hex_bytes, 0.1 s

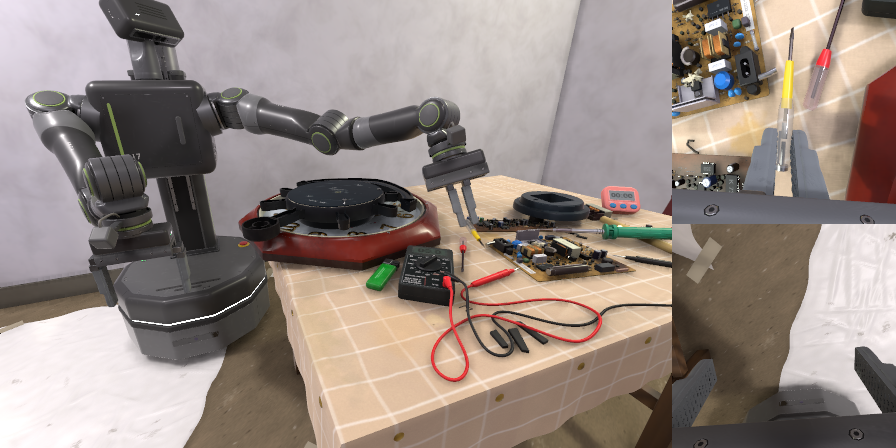R -347 303 465, 0 100 0, -95 0 -32, 110. L 246 211 542, 22 88 -42, -94 30 14, 10. Camera 795, -1 36 93, 100 3 0

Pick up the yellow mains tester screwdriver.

80080180080080080000082C7E8759800800800ED4
